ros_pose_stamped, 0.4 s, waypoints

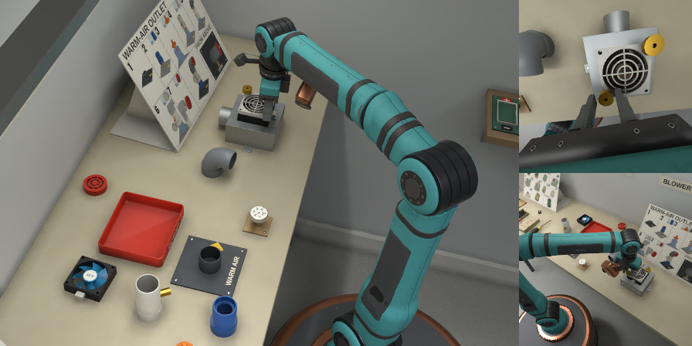R 432 -353 111, 0 0 -100, 13 -99 0, 34. Camera 187 1046 1326, 12 -69 -71, -96 -25 8
pose: {position: {x: 0.4323, y: -0.3529, z: 0.1110}, orientation: {x: 0.998, y: 0.066, z: 0.001, w: 0.002}}
gripper: {position: 0.0339}

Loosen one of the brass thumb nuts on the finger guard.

pose: {position: {x: 0.4328, y: -0.3534, z: 0.1108}, orientation: {x: 0.997, y: -0.077, z: -0.001, w: 0.002}}
gripper: {position: 0.0000}
